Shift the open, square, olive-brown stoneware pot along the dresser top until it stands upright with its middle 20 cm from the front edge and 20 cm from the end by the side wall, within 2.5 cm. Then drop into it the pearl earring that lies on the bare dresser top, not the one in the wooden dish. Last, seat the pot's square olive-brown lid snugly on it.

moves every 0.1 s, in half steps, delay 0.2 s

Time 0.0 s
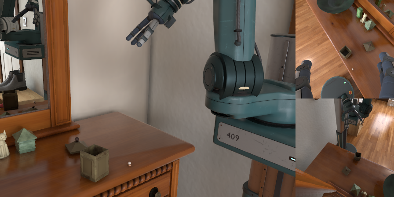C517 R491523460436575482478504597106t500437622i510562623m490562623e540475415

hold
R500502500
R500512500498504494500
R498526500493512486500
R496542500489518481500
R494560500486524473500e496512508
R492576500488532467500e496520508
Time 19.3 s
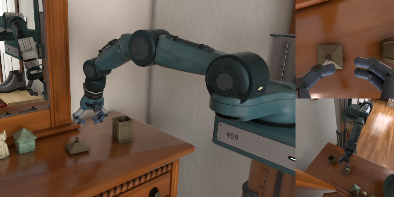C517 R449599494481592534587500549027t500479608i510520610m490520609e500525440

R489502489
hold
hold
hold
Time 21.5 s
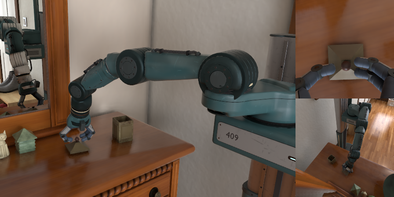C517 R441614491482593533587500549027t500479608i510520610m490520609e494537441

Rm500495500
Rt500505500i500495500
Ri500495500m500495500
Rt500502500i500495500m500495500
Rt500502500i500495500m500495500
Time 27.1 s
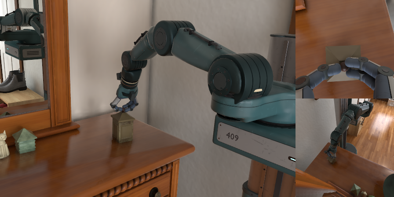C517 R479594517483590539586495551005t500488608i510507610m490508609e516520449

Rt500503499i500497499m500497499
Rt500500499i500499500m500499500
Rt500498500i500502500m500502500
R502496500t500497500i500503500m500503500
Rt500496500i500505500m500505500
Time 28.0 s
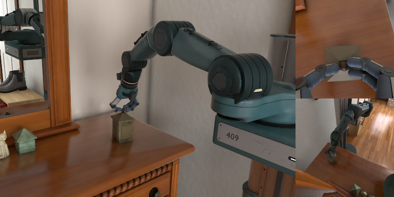C517 R479594517483590539586495551014t500483608i510512610m490512609e516520449

R504460496t500500499i500502499
R509438483t500492500i500509499m500508500
R512420473t500487504i500515504m500514504
R514414467t500487504
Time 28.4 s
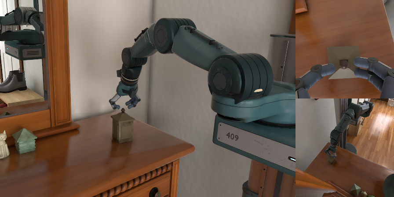C517 R479588516482590539586495551028t500478608i510520609m490521609e517515447

R514420467
R512438473
R509460483t500498501
R504480494
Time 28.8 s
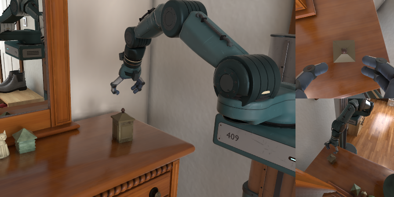C517 R482572510482590539586495551053t500466612i510534613m490533613e521506441

hold
hold
hold
hold
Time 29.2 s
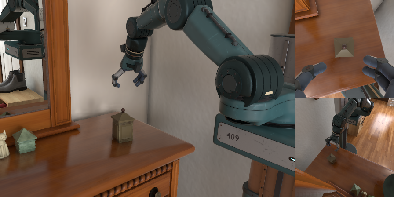C517 R483567508482590539586495551056t500464613i510535614m490534613e522503438

hold
hold
hold
hold
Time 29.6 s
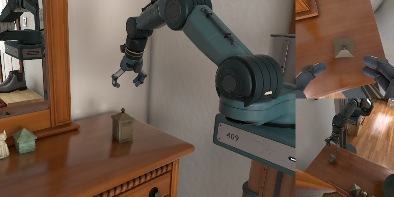C517 R482567508483590539586495551056t500464613i510535614m490534613e522503438

hold
hold
hold
hold
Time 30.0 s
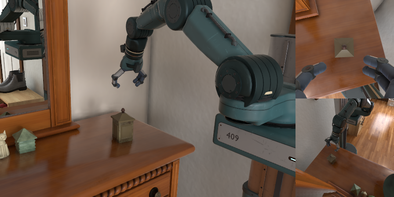C517 R482567508483590539586495551056t500464613i510535614m490534613e522503438

done
